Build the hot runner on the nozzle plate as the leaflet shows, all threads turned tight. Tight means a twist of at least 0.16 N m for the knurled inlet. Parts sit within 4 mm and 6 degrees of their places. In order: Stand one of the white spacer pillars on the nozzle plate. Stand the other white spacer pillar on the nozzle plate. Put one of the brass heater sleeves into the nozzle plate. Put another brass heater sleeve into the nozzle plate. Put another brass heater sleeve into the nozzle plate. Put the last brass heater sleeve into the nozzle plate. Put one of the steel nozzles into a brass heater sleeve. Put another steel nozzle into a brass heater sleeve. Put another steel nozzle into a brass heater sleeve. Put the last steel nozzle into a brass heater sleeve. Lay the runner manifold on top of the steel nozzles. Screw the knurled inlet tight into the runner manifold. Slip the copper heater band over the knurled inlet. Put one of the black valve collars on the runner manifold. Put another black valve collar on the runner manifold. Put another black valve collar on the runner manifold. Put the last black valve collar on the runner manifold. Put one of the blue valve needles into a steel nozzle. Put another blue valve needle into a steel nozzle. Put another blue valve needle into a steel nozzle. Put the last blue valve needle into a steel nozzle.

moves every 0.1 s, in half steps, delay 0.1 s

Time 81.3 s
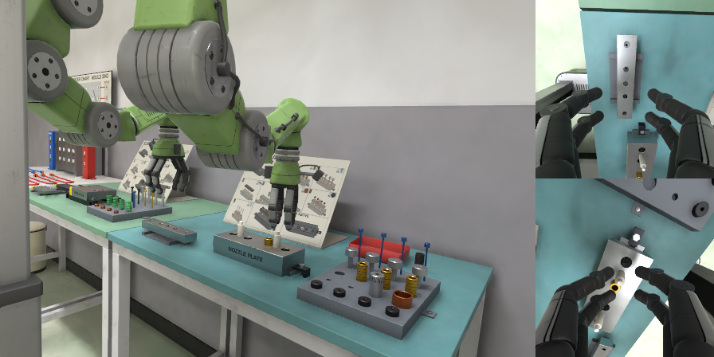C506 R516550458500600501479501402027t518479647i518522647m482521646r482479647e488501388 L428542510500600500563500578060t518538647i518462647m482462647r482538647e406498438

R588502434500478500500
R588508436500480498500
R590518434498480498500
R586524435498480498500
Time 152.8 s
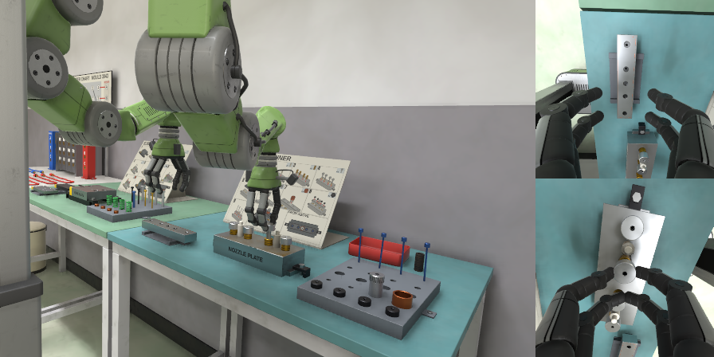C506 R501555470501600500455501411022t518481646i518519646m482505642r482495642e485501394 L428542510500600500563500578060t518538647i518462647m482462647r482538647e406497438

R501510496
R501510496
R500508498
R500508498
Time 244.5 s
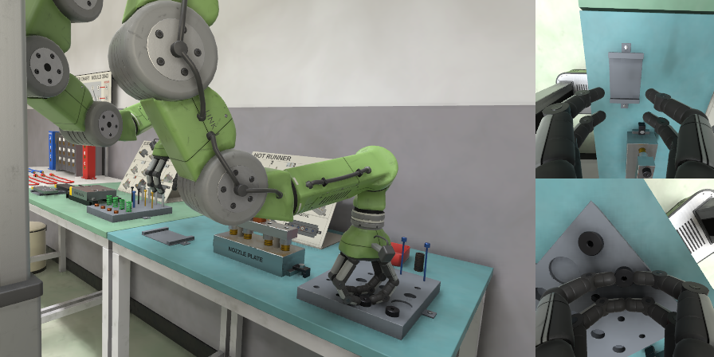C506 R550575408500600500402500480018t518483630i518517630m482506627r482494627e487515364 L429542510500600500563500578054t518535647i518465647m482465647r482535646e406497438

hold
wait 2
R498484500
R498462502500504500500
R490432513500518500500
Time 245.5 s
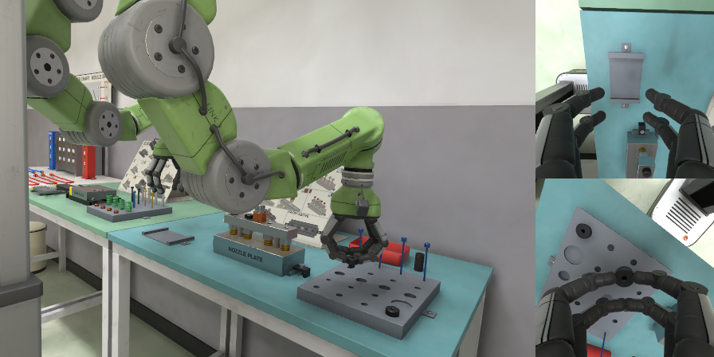C506 R544555417501600500401501516017t518483631i518517631m482506627r482494627e487512366 L429542510500600500563500578054t518535647i518465647m482465647r482535646e406497438

R434456596500612502500
R432478595502612502500
R430494593502612500500
R430498593502612500500
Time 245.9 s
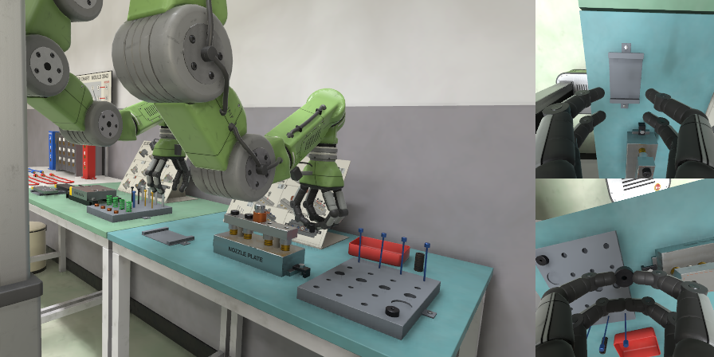C506 R529547437501600500443501582017t518483631i518517631m482506627r482494627e489510375 L429542510500600500563500578054t518535647i518465647m482465647r482535646e406497438

R432498593502612500500
R432500591502610500500
R435504586502602500500
R450512566504578501500
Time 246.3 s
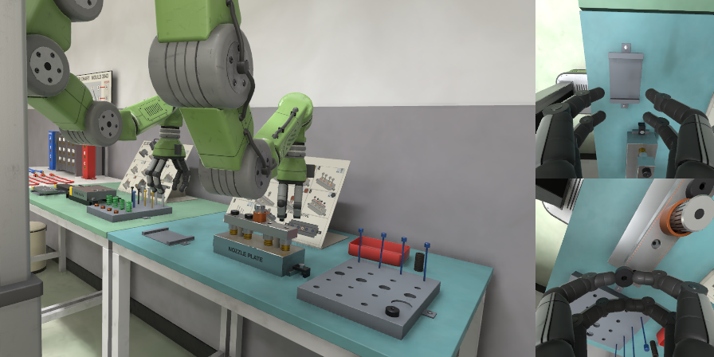C506 R515547457501600499520501598017t518483631i518517631m482506627r482494627e489512388 L429542510500600500563500578054t518535647i518465647m482465647r482535646e406497438

R468520542504552501500
R485516518504526503500
R495506503502510502500
R501498496502502500500
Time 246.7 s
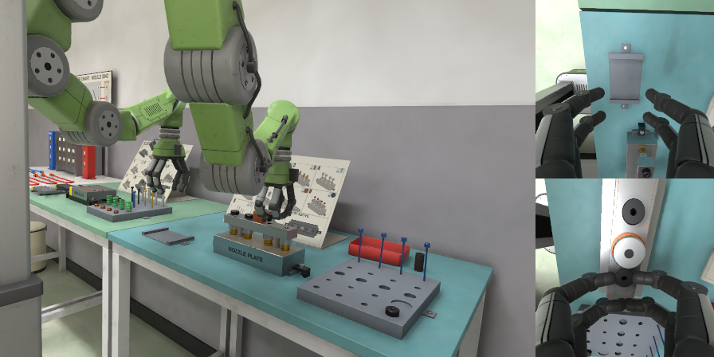C506 R509551465500600499551500586017t518483631i518517631m482506627r482494627e488512395 L428542510500600500563500578054t518535647i518465647m482465647r482535646e406497438

R501498496
hold
hold
R501502496
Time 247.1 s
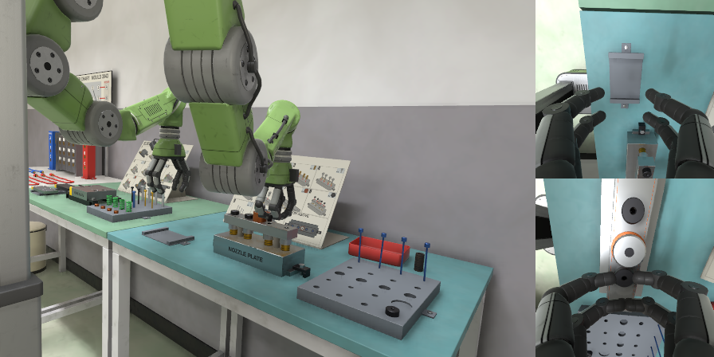C506 R509551465500600500551500586017t518483631i518517631m482506627r482494627e488512395 L429542510500600500563500578054t518535647i518465647m482465647r482535646e406497438

R501504496
R501506496
R501508496
R501508496
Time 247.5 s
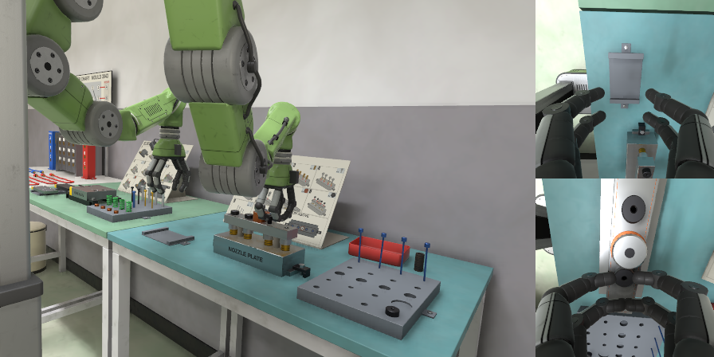C506 R509552465500600500551500586017t518483631i518517631m482506627r482494627e488512394 L429542510500600500563500578054t518535647i518465647m482465647r482535646e406497438

R500508498
R500508498
R500506498
R500502498
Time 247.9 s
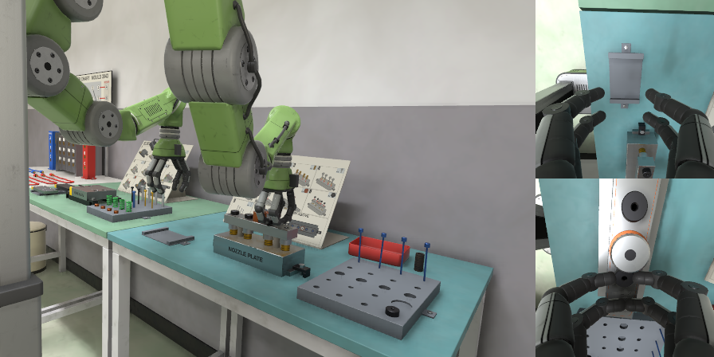C506 R509554465500600500551500586017t518483631i518517631m482506627r482494627e488512394 L429542510500600500563500578054t518535647i518465647m482465647r482535646e406497438

hold
hold
Rt500506497i500490495m500495497r500505497
Rt500499500i500499500m500499500r500501500
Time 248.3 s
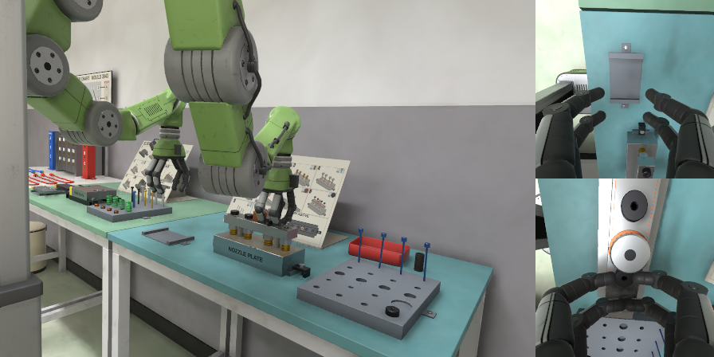C506 R510554465500600500551500586017t518483631i518517631m482506627r482494627e488512394 L429542510500600500563500578054t518535647i518465647m482465647r482535646e406497438

Ri500501500m500501500r500499500
Rt500498500i500502500m500502500r500498500
Rt500498500i500502500m500502500r500498500
Rt500497500i500502500m500503500r500497500
Rt500493500i500508500m500512501r500488501
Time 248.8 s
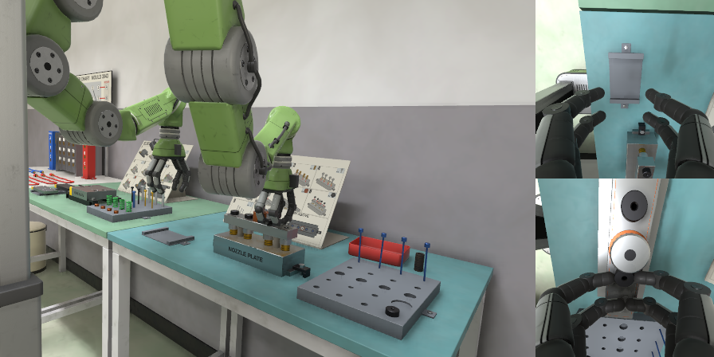C506 R510554465500600500551500586022t518481630i518519631m482508627r482492628e488512394 L429542510500600500563500578054t518535647i518465647m482465647r482535646e406497438

Rt500493500i500509500m500512502r500487502
R501498496i500508500m500510502
Ri500506500m500505502r500495502
Rt500492501i500500501r500497501
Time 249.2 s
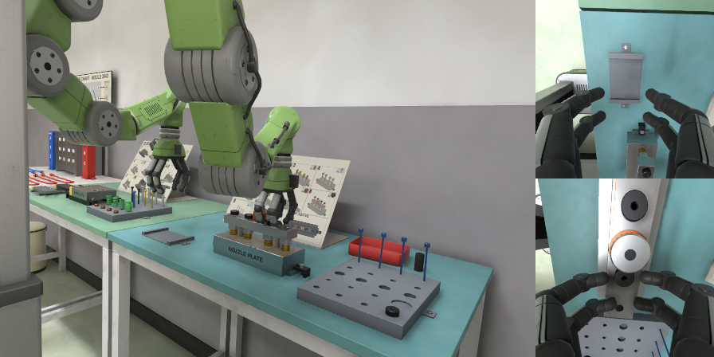C506 R510554465500600500551500586036t518474630i518526630m482520629r482480629e488513394 L429542510500600500563500578054t518535647i518465647m482465647r482535646e406497438

Rt500499500i500496500m500502501
Rt500506500
Rt500499501i500497499m500497499r500503499
R501496496t500501500i500491496m500490496r500509496
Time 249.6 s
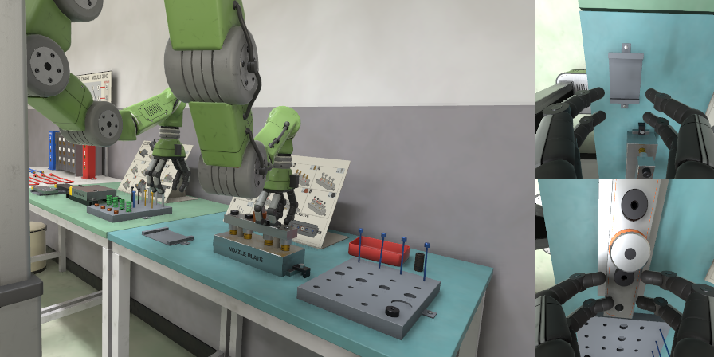C506 R510554465500600500551500586038t518472631i518527631m482522631r482478630e488513394 L429542510500600500563500578054t518535647i518465647m482465647r482535646e406497438

R499486496t500501500i500488495m500488495r500512495
R499476496t500508496i500486495m500491496
R498480498t500504500i500503503m500508504r500492504
R503490496m500511505r500489505
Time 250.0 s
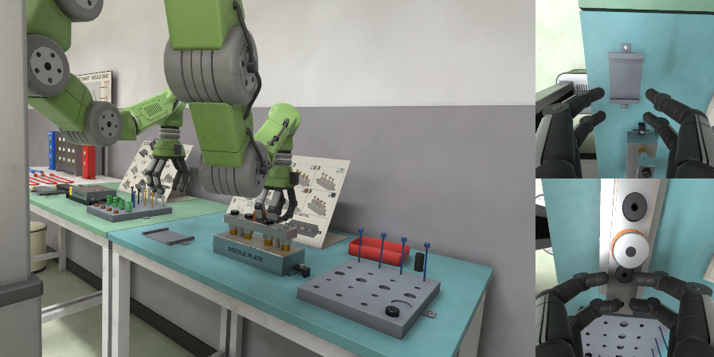C506 R510552465500600500551500586024t518476630i518515626m482512626r482488626e488512394 L429542510500600500563500578054t518535647i518465647m482465647r482535646e406497438

R510496485
R523498469m500504501
R540498445500502500500
R555498425500504500500i500501500
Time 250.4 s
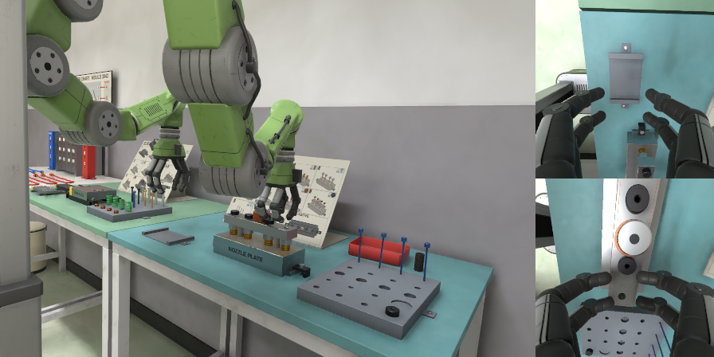C506 R512551462500600500551500586029t518477631i518522631m482522631r482478631e489513392 L429542510500600500563500578054t518535647i518465647m482465647r482535646e406497438

R565500412500506500500
R570500407498506500500
R570502407498506500500
R570508407
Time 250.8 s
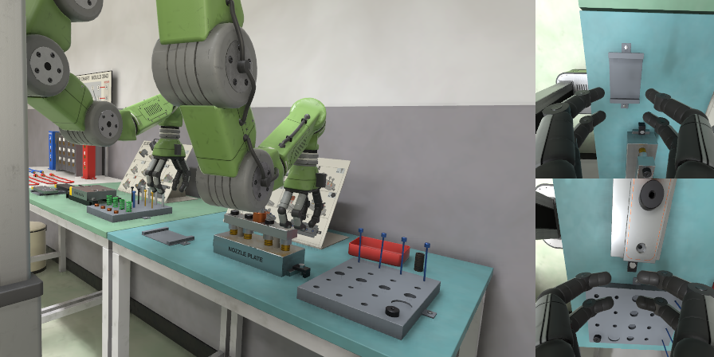C506 R525551445500600501554500584029t518477631i518522631m482522631r482477631e490516381 L429542510500600500563500578054t518535647i518465647m482465647r482535646e406497438

R570516407498504500500
R570524407498506498500
R568534409498506498500
R569542409498506500500
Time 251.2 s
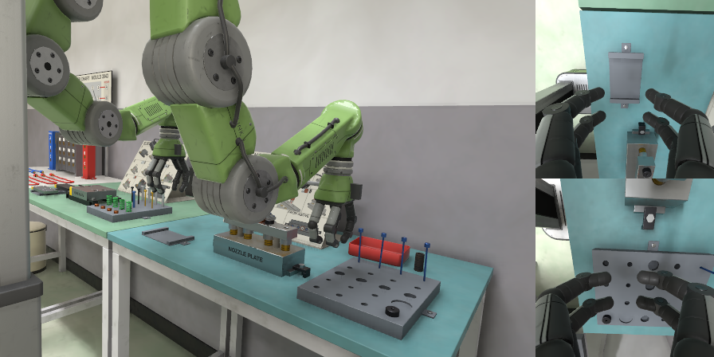C506 R540554425500600500557500582030t518477631i518523631m482522631r482477631e491518372 L429542510500600500563500578054t518535647i518465647m482465647r482535646e406497438

R570546407
R568546409500504498500
R565540412500506498500
R558532421
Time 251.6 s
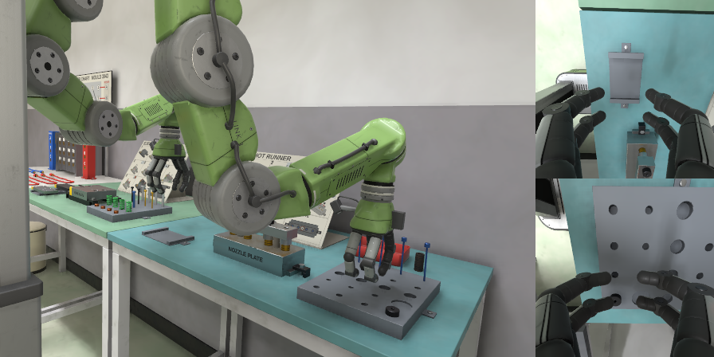C506 R555563406499600500560500580030t518477631i518523631m482522631r482477631e491519366 L429542510500600500563500578054t518535647i518465647m482465647r482535646e406497438

R543520441498502498500
R527512463498502498500
R512504484
hold
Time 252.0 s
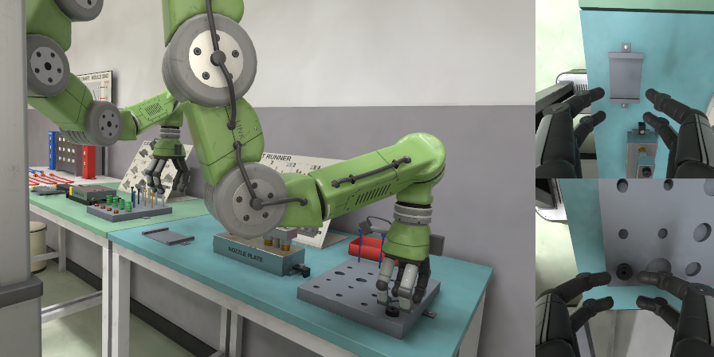C506 R564569393499600500562500578030t518477631i518523631m482522631r482477631e494519365 L429542510500600500563500578054t518535647i518465647m482465647r482535646e406497438

R498498500
hold
hold
hold
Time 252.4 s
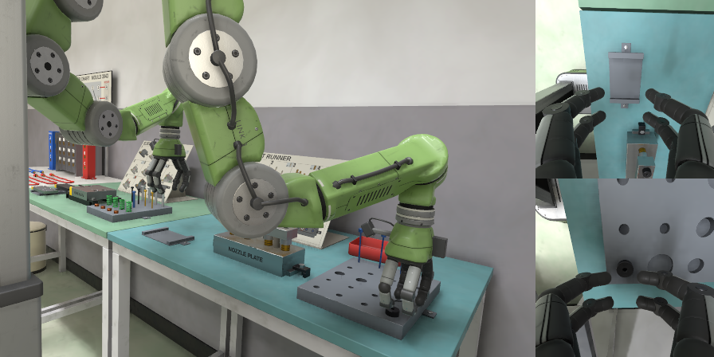C506 R565569393500600500562500578030t518477631i518523631m482522631r482477631e494519364 L429542510500600500563500578054t518535647i518465647m482465647r482535646e406497438

hold
R498498502
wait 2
R498500498
R498504498
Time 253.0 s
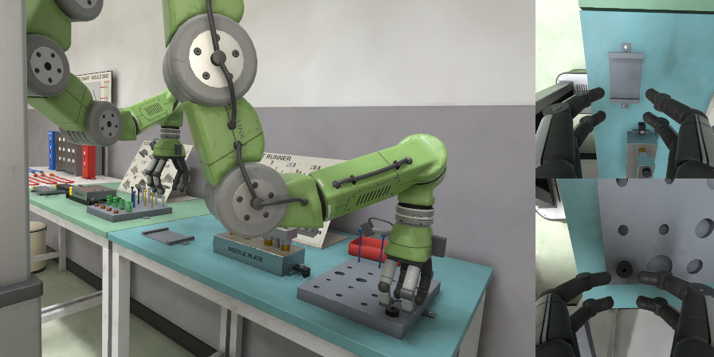C506 R565569393500600500562500578030t518477631i518523631m482522631r482477631e494519365 L429542510500600500563500578054t518535647i518465647m482465647r482535646e406497438

R498510498
R500520500
R498526500
R498522500
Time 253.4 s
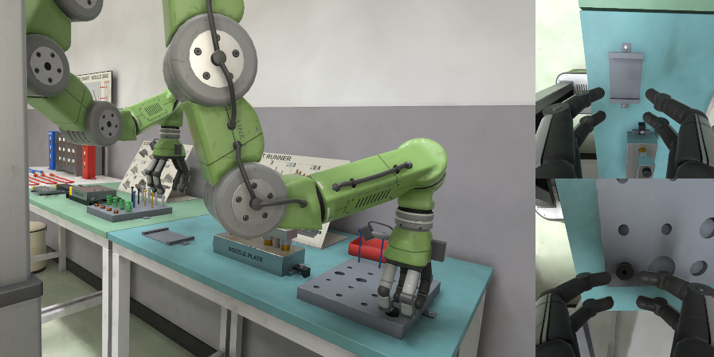C506 R565571393500600500562500578030t518477631i518523631m482522631r482477631e494519364 L429542510500600500563500578054t518535647i518465647m482465647r482535646e406497438

R498514498
R498506498
R498502498
hold
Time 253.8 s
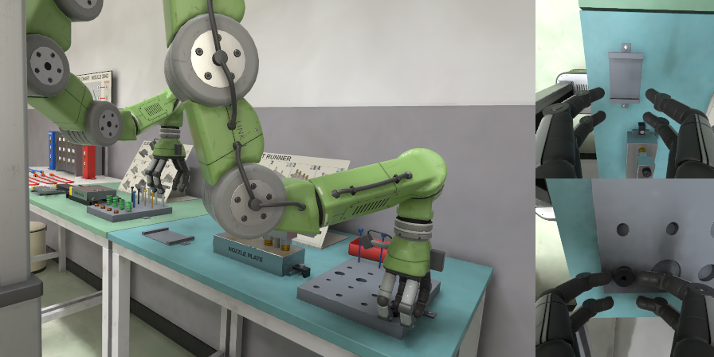C506 R565575393500600500562500578029t518477631i518522630m482522631r482477631e494519364 L429542510500600500563500578054t518535647i518465647m482465647r482535646e406497438

Rt500503500i500498500m500497500r500503500
Rt500505500i500495500m500495500r500505500
Rm500495500r500505500
Rt500503501i500496501m500495500r500505500
Rt500498501i500501501m500495500r500505500
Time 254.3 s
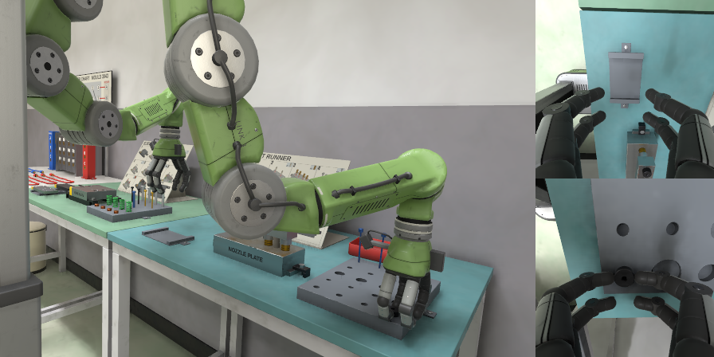C506 R565575393500600500562500578022t518481630i518519630m482518631r482481631e494519364 L429542510500600500563500578054t518535647i518465647m482465647r482535646e406497438

Rt500497500i500501500m500495500r500505500
Rm500495500r500505500
Rt500501500i500499500m500499499r500501499
Rt500506498i500492497m500494496r500506496
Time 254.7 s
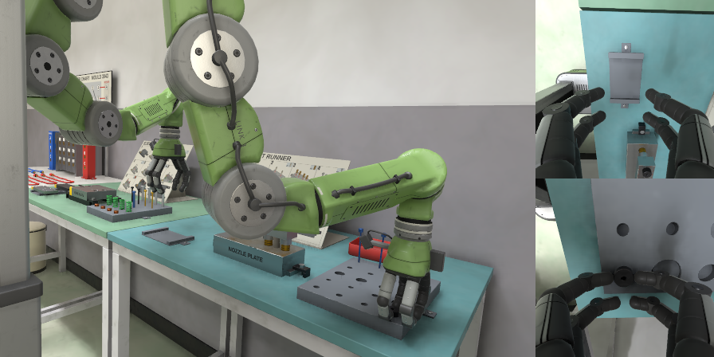C506 R565575393500600500562500578024t518479630i518519630m482513631r482487631e494519364 L429542510500600500563500578054t518535647i518465647m482465647r482535646e406497438

Rt500510496i500486494m500488493r500511493
Rt500512494i500483491m500486491r500514491
Rt500511495i500484492m500490494r500510494
Rt500512495i500483492m500490495r500510495
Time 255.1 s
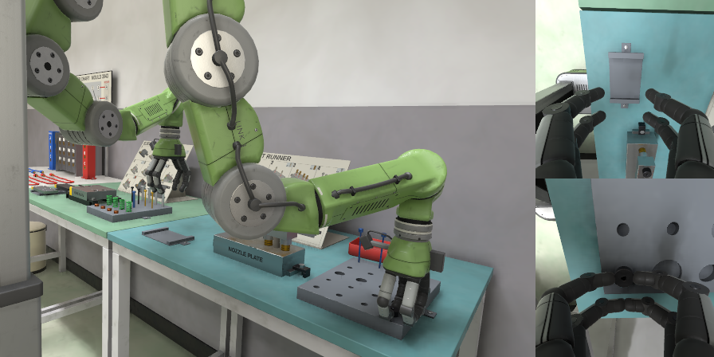C506 R565575393500600500562500578019t518482629i518517629m482506627r482493627e494519364 L429542510500600500563500578054t518535647i518465647m482465647r482535646e406497438

hold
hold
hold
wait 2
R498484500
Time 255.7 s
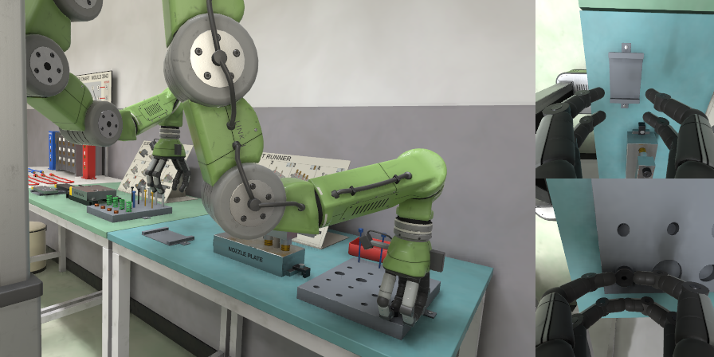C506 R565575393500600500562500578018t518483630i518517630m482505627r482494627e494519364 L429542510500600500563500578054t518535647i518465647m482465647r482535646e406497438

R498462502
R490432515t501509495i500484492m500493496r500507496
R476414529t501508496i500486493m500494497r500506497
R458410555t500509495i500484492m500493496r500507496
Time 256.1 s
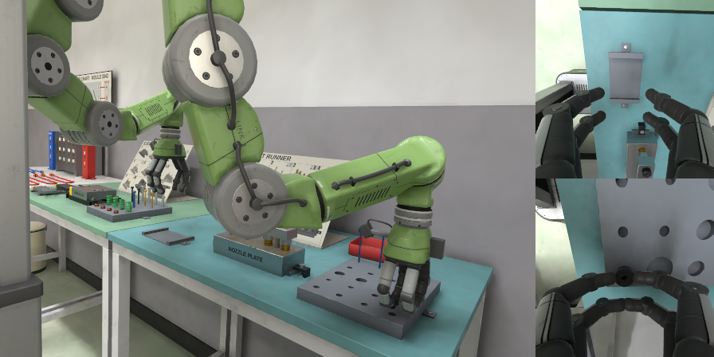C506 R564567394500600500562500578018t518483630i518517630m482505627r482494627e494519365 L429542510500600500563500578054t518535647i518465647m482465647r482535646e406497438

R443416577t500511494i500482490m500490494r500510494
R435440590
R432468595
R430486595e491482523
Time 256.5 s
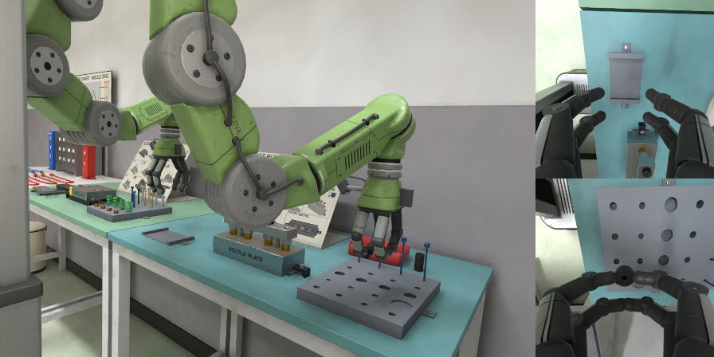C506 R553551409501600500562500578018t519483630i518517630m482505628r482494627e493516369 L429542510500600500563500578054t518535647i518465647m482465647r482535646e406497438

R428496595
R430498595
R430500595
R430498595
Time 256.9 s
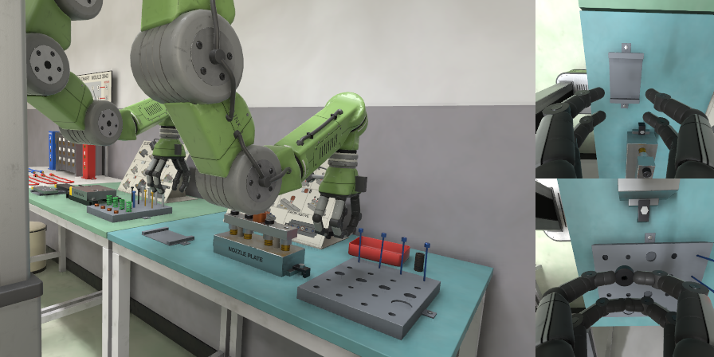C506 R539549429500600499562500578018t519483630i518517630m482505628r482494627e492514375 L429542510500600500563500578054t518535647i518465647m482465647r482535646e406497438

R430498595
R435500586
R445502571
R465504546
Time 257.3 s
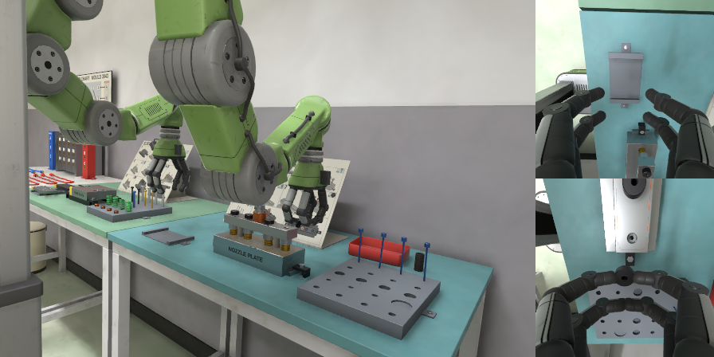C506 R524549449500600499562501578018t519483630i518517630m482505628r482494627e491513385 L429542510500600500563500578054t518535647i518465647m482465647r482535646e406497438

R483506520
R493504503
hold
hold
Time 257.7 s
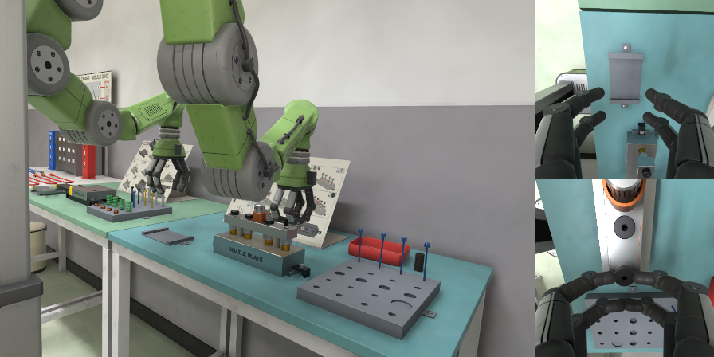C506 R519551456500600499562500578018t519483630i518517630m482505628r482494627e490513389 L429542510500600500563500578054t518535647i518465647m482465647r482535646e406497438

hold
hold
R500502498
R500504498
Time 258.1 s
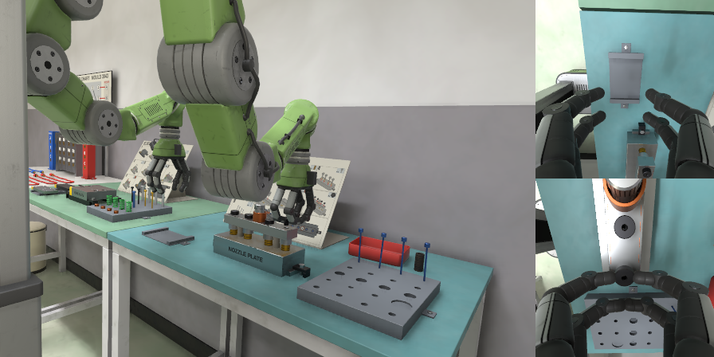C506 R519551456500600500562500578018t519483630i518517630m482505628r482494627e490513389 L429542510500600500563500578054t518535647i518465647m482465647r482535646e406497438

R500506498
R500508498
R500508498i501482490
R500508498i501482490
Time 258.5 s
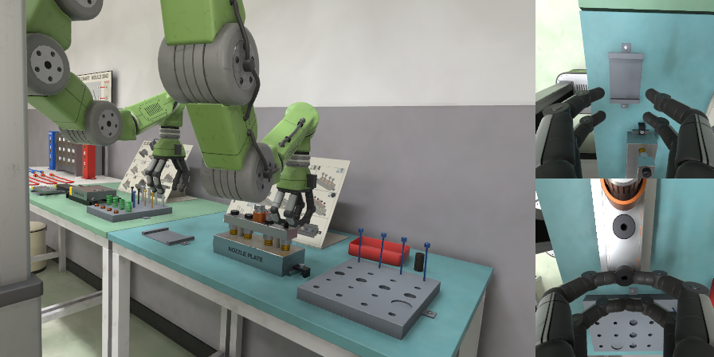C506 R520553456500600500562500578018t519483630i518517630m482505628r482494627e490513388 L429542510500600500563500578054t518535647i518465647m482465647r482535646e406497438

R499510496i501482491
R498508498i502482491
Ri502482490
Ri502482490
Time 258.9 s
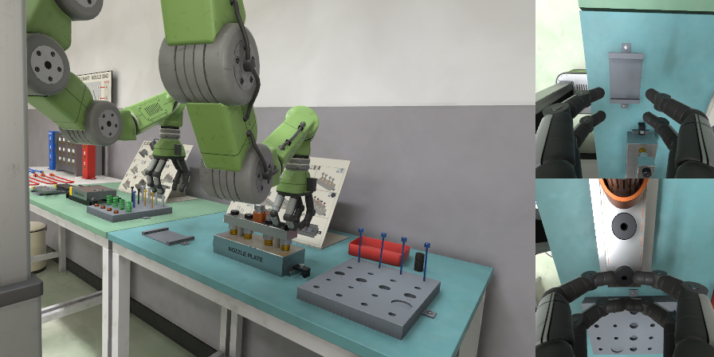C506 R520555456500600500562500578017t519483630i518517630m482505628r482494627e490513388 L429542510500600500563500578054t518535647i518465647m482465647r482535646e406497438

Ri502482490
Ri502482490
Rt499509495i502485492m500492495r500508495
R500498498t500503498i501494497m500497498r500503498
Rt500499500i500500501m500501500r500499500
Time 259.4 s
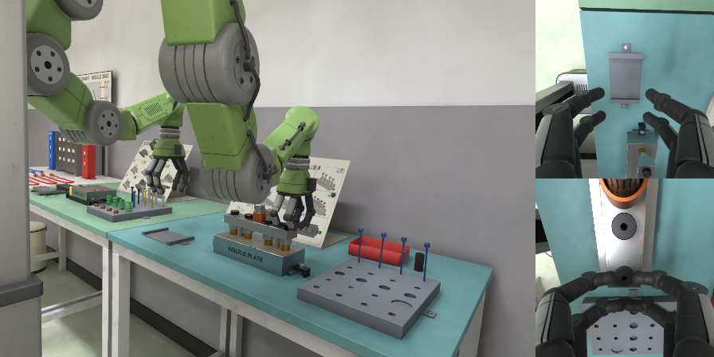C506 R520555456500600500562500578018t519483630i518517630m482505628r482494627e490513388 L429542510500600500563500578054t518535647i518465647m482465647r482535646e406497438

Ri500501500
Rt500499500i500502500m500502500r500498500
R501498496t500498500i500502500m500502500r500498500
Rt500496499i500505499m500506500r500494500
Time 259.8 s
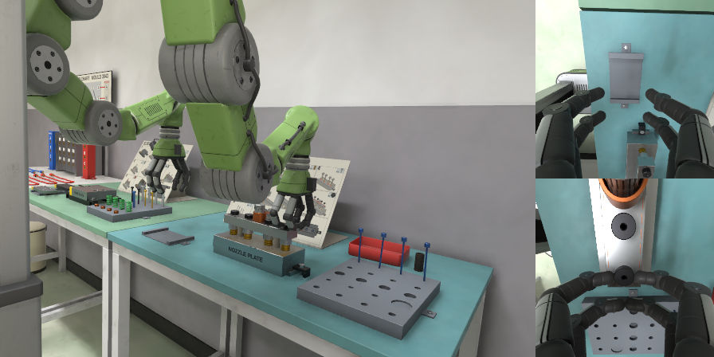C506 R520554456500600500562500578022t519481631i518519631m482507628r482492627e490513388 L429542510500600500563500578054t518535647i518465647m482465647r482535646e406497438

Rt500494500i500507500m500513502r500488502
Rt500497500i500505500m500512502r500488502
Rt499500500i500501500m500509502r500491502
R498496498i500498500
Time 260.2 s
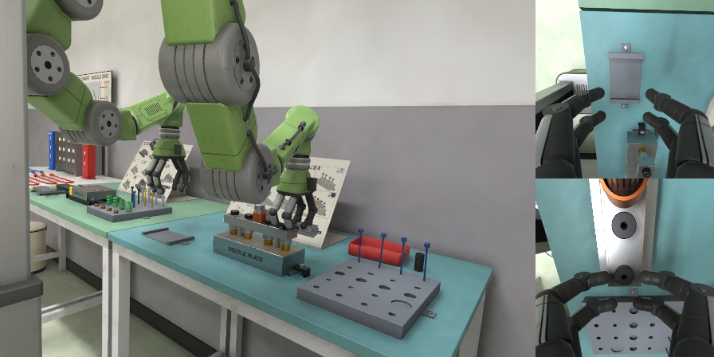C506 R520554456500600500562500578033t519476630i518525631m482519630r482481629e490513388 L429542510500600500563500578054t518535647i518465647m482465647r482535646e406497438

R498490498t500501500r500498501
R500482498
R500474498m500501500
R503472496t500504500i500497500m500497500r500503500
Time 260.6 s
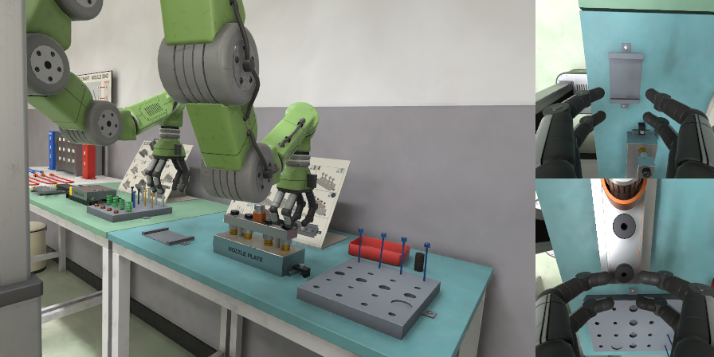C506 R520552456500600500562500578030t519477630i518523631m482522630r482478630e490513388 L429542510500600500563500578054t518535647i518465647m482465647r482535646e406497438

R515482494t500505500i500495500m500495500r500505500
R536494489t500505500i500495500
R566498479i500495500m500496500r500504500
R591498471t500498500i500499500m500499500r500501500
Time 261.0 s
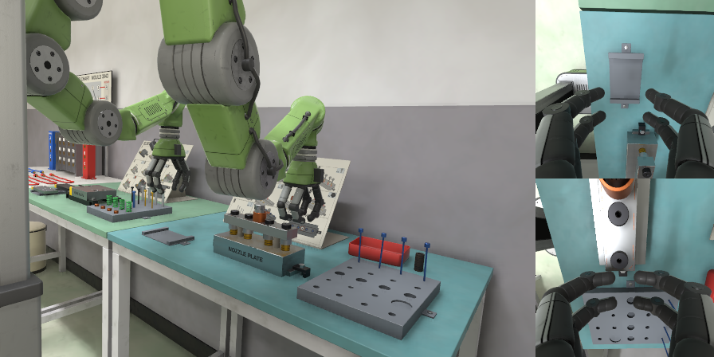C506 R525549454500600500562500578020t519482630i518518631m482518630r482482630e492512389 L428542510500600500563500578054t518535647i518465647m482465647r482535646e406497438

R604498466t500501499i500495498m500495498r500505498
R610500465t500501500i500499500m500499500r500501500
R612498465t500503499i500495498m500496498r500504498
R612498467t500506497i500490496m500491496r500509496
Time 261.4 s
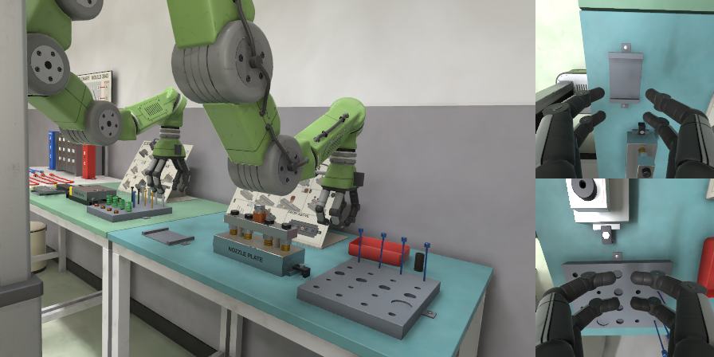C506 R548549448499600500562501578016t519483630i518515630m482515630r482485629e501510390 L429542510500600500563500578054t518535647i518465647m482465647r482535646e406497438

R610498467t500501501i500501501m500502501r500498501
R610496465
R610496465r500494503
R610498467i500503501
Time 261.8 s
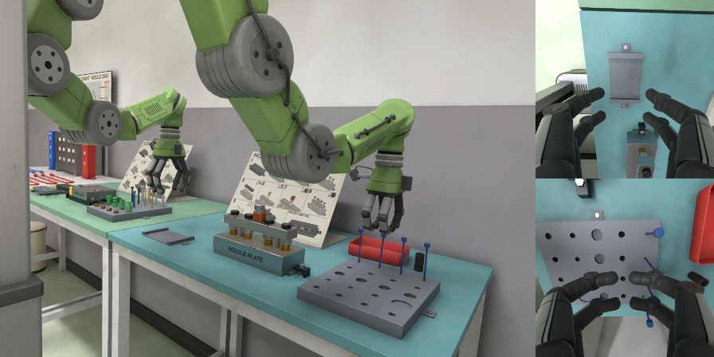C506 R572549441499600500562501578013t519485630i518514630m482515630r482485630e514504391 L429542510500600500563500578054t518535647i518465647m482465647r482535646e406497438

R605498469
R595498471
R570498478
R540500488
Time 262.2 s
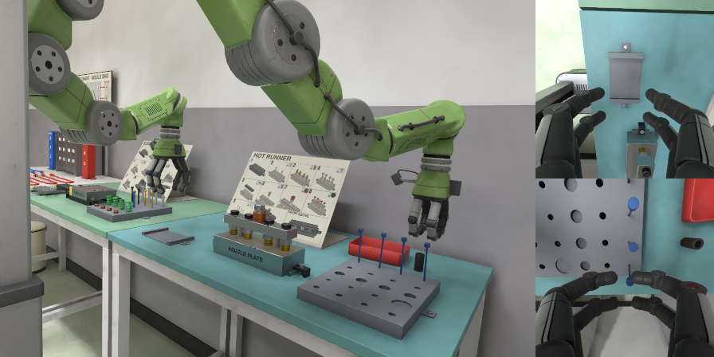C506 R593549434499600500562501578015t519484631i518516631m482516630r482484630e528494392 L429542510500600500563500578054t518535647i518465647m482465647r482535646e406497438

R515500494
R502498498
hold
hold
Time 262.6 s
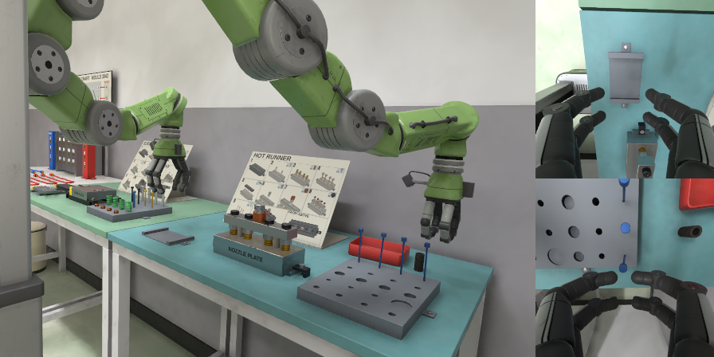C506 R597549433500600500562500578015t519484631i518516631m482516630r482484630e532490392 L429542510500600500563500578054t518535647i518465647m482465647r482535646e406497438

hold
hold
R494500497
R492502497
R494504497
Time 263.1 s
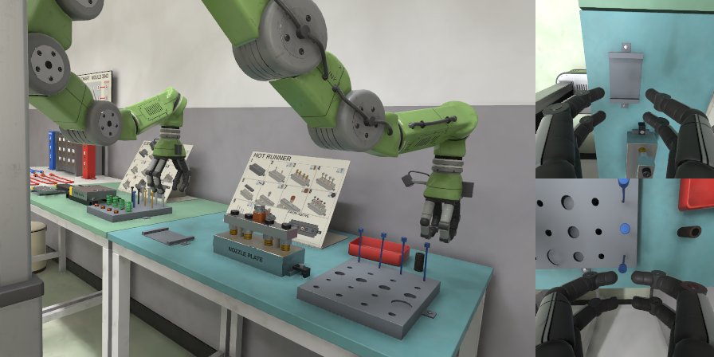C506 R597549434500600500562500578015t519484631i518516631m482516630r482484630e532491392 L429542510500600500563500578054t518535647i518465647m482465647r482535646e406497438

R498506500
R498516500
R496524499
R496522497
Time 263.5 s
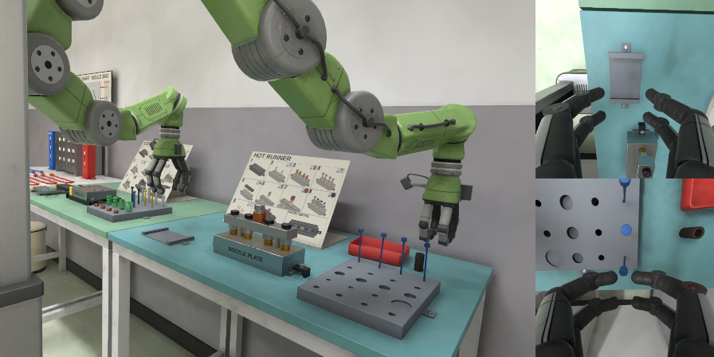C506 R597552434500600500562500578015t519484631i518516631m482516630r482484630e532491392 L429542510500600500563500578054t518535647i518465647m482465647r482535646e406497438

R498514498
hold
hold
hold
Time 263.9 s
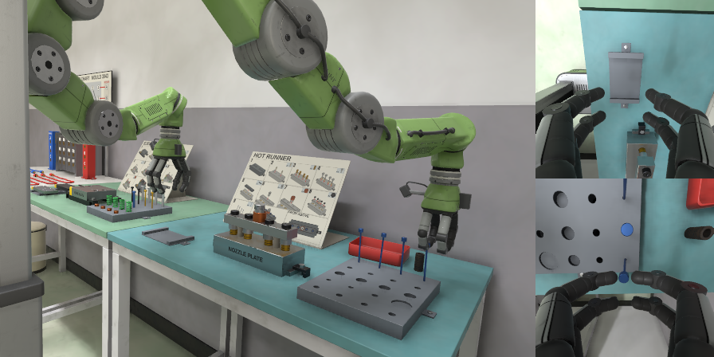C506 R597555433500600500562500578015t519484631i518516631m482516630r482484630e531491392 L429542510500600500563500578054t518535647i518465647m482465647r482535646e406497438

Rt500506500i500495500m500495500r500505500
hold
Rt500505500i500495500m500495500r500505500
Rt500499499i500500499m500495500r500505500
